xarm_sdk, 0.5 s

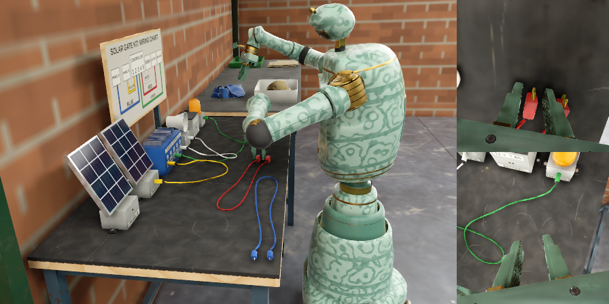R 511 -361 1082, 35 18 -92, 46 -89 0, 28. L 388 72 856, 0 0 -100, -99 17 0, 28. Base. Camera 237 1577 1465, 17 -92 -36, -99 -16 -4
right.set_servo_cartesian([510.6, -360.5, 1081.8, -179.9, -23.4, 27.5])
right.set_gripper_position(214)
left.set_servo_cartesian([387.6, 71.9, 855.7, -179.8, 0.1, -99.9])
left.set_gripper_position(214)
base.move(0.0, 0.0, 0.0)

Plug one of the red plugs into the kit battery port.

right.set_servo_cartesian([511.2, -360.9, 1082.1, -179.9, -23.4, 27.5])
right.set_gripper_position(250)
left.set_servo_cartesian([386.8, 72.0, 856.0, -179.7, 0.0, -99.8])
left.set_gripper_position(49)
